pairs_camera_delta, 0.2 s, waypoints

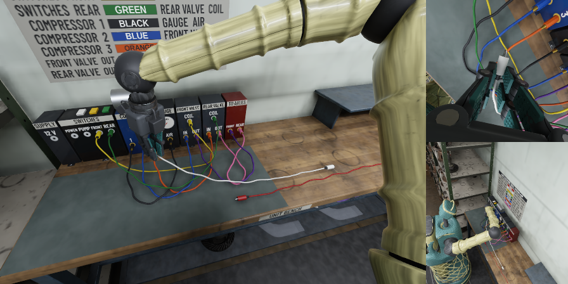R -178 25 535, -7 75 66, 60 -50 63, 13. Head -4 39. Camera 499, 0 -78 -62

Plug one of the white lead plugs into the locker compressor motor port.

position x=-20 y=-15 z=+10 rotation rx=+0.0 ry=+7.0 rz=+5.6 grip=-13
